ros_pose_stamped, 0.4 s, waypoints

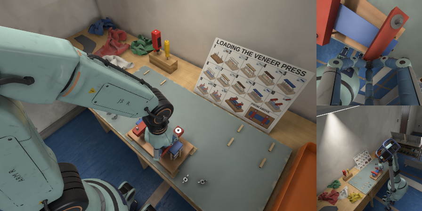R 270 -77 145, 0 -1 -100, -4 -100 1, 17, tips 0 -17 132, 15 8 132, -15 8 132. Base. Camera 91 -270 741, 43 43 -79, 64 -76 -7
pose: {position: {x: 0.2696, y: -0.0772, z: 0.1450}, orientation: {x: 1.000, y: -0.022, z: -0.002, w: 0.003}}
gripper: {position: 0.0175}
thumb: {thumb_x: 0.0000, thumb_y: -0.0167, thumb_z: 0.1322}
index: {index_x: 0.0145, index_y: 0.0082, index_z: 0.1321}
middle: {middle_x: -0.0146, middle_y: 0.0084, middle_z: 0.1322}
base: {forward: 0.0000, left: 0.0000, turn_left: 0.000}

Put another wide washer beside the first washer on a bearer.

pose: {position: {x: 0.2692, y: -0.0765, z: 0.1386}, orientation: {x: 1.000, y: -0.022, z: -0.002, w: 0.003}}
gripper: {position: 0.0024}
thumb: {thumb_x: 0.0000, thumb_y: -0.0143, thumb_z: 0.1301}
index: {index_x: 0.0104, index_y: 0.0062, index_z: 0.1295}
middle: {middle_x: -0.0106, middle_y: 0.0063, middle_z: 0.1297}
base: {forward: -0.0001, left: -0.0001, turn_left: 0.000}
